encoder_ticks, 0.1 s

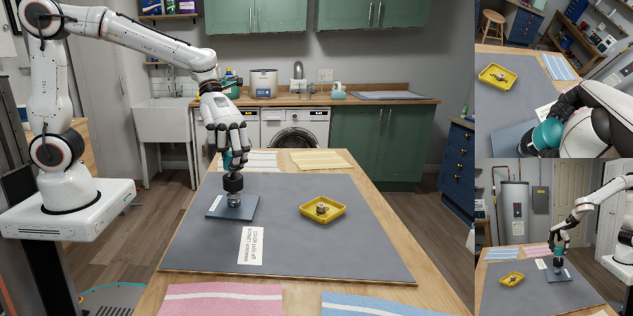R joints -16 2 111 -61 72 72, 577 28 1035, -1 0 -100, 55 -83 -1, 49, tips 20 26 177, 34 99 178, 8 96 178, -14 60 80, -31 59 73. Torso joints 486. Camera 698 -741 1331, -12 93 -35, 99 12 -3
1862,2076,3315,1358,2868,2862,49,20,26,177,34,99,178,8,96,178,-14,60,80,-31,59,73,486

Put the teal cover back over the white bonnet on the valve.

1860,2067,3301,1358,2892,2837,52,21,26,177,34,101,178,8,98,178,-14,60,79,-31,59,73,486
